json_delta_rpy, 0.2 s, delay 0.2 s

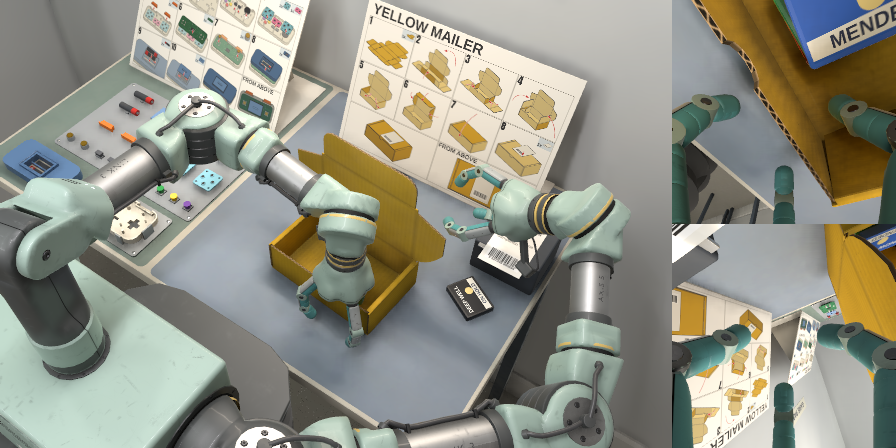R 611 -176 159, 15 81 -57, -54 55 64, 60, tips 0 -38 147, 33 19 147, -33 19 147. L 388 -85 34, -8 1 -100, 99 -8 -8, 78, tips 0 47 147, 41 -23 147, -41 -23 147. Base. Camera -108 -425 1015, 52 36 -78, 57 -82 0

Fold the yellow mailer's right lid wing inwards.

{"right": {"position": {"x": -6.3, "y": -6.7, "z": 3.5}, "rotation": {"roll": -0.1, "pitch": -2.3, "yaw": -4.0}}, "left": {"position": {"x": -0.2, "y": -0.8, "z": -7.9}}}
